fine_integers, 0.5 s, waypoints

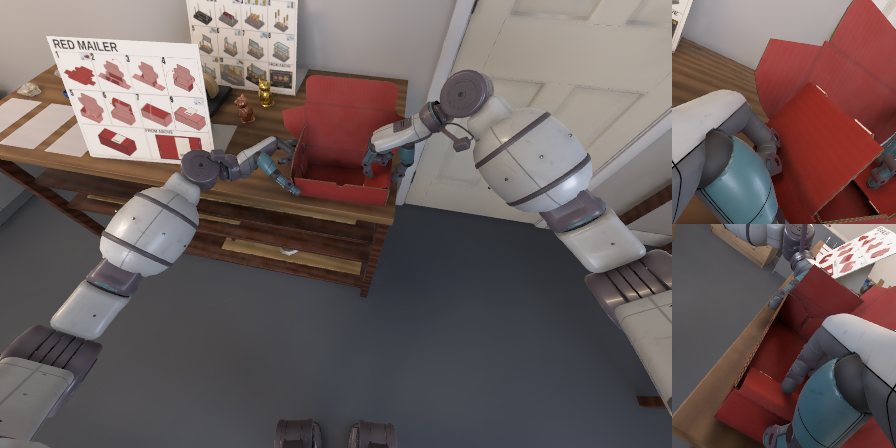R 698 -104 841, 1 6 -100, 13 99 6, 25, tips 21 27 153, 22 89 155, 9 54 93. L 728 108 822, -14 -89 -43, -98 20 -10, 82, tips 21 14 151, 30 -48 85, 10 -130 158. Base. Camera 215 2 1344, 54 2 -84, 3 -100 0
69806,-10359,84107,2060,31288,928,2452,2144,2656,15315,2205,8875,15467,883,5421,9298,72821,10756,82249,13127,-17070,9412,8227,2103,1371,15121,2956,-4771,8459,1019,-13020,15780,0,0,0

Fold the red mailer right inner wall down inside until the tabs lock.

69806,-10228,82771,2072,31292,7,2218,2137,2958,15332,2195,8843,15472,880,5408,9321,72828,10705,82193,13142,-17058,9368,6709,2123,865,15332,2954,-4739,8516,997,-12247,15904,-10,1,1
